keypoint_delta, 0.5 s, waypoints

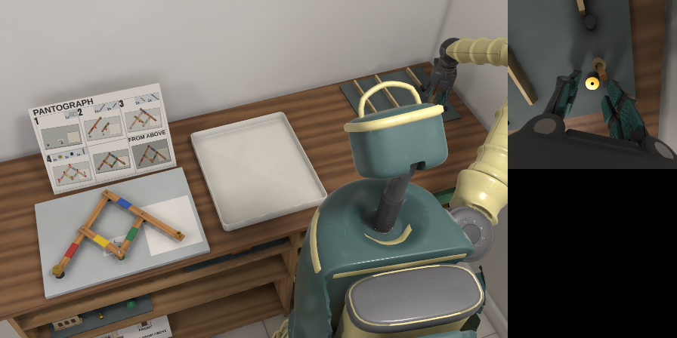R 701 1440 1511, 0 100 0, 98 0 -21, 46. Base. Camera 1497, 1 78 63, 100 -1 0

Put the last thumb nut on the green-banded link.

R500527501500501501500501501 B500500500
